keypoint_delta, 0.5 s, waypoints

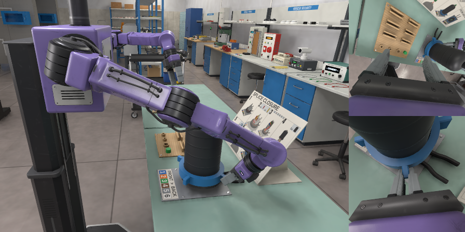R 202 529 704, -48 79 38, 62 0 79, 14. L 20 278 1144, 26 91 -32, 36 -39 -85, 80. Base. Camera 583, 1 38 93, 100 -2 0

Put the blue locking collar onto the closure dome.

R414502439571501569568501528 L500500500 B500500500
